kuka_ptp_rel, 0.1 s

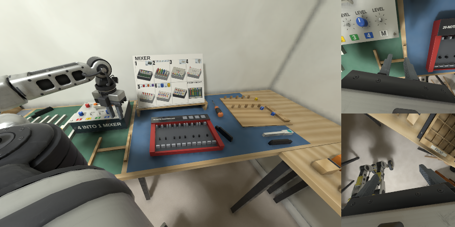R joints 34 101 -11 119 -71 105 -153, 292 -407 247, 0 0 -100, 0 -100 0, 110. L joints 89 109 -85 116 -88 94 35, 258 499 137, 0 1 -100, 47 -88 -1, 32. Torso joints 387. Base. Head 40 37. Camera 106 56 454, 61 51 -60, 64 -77 0

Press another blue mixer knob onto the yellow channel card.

R: PTP_REL {A1 0.15, A2 0.11, A3 -0.19, A4 0.03, A5 0.06, A6 -0.09, A7 -0.05}
L: PTP_REL {A1 -0.50, A2 -4.08, A3 0.73, A4 1.00, A5 0.10, A6 0.01, A7 2.73}
